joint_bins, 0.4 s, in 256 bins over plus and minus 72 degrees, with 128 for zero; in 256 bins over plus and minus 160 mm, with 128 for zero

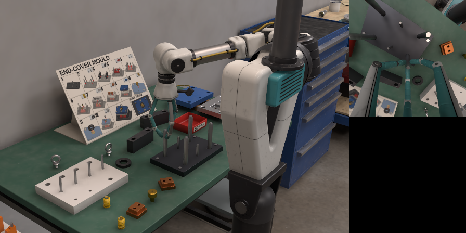R joints 75 61 -89 118 77 -83 -32, 503 -279 955, 0 0 -100, 0 100 0, 10, tips 0 -11 198, 11 6 198, -9 5 199. Torso joints 470. Base. Camera -440 925 1735, 54 -73 -42, -79 -61 3

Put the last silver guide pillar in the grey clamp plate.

128 128 128 128 128 128 128 20 128 115 133 145 139 136 111 138 135 128 128 128 128
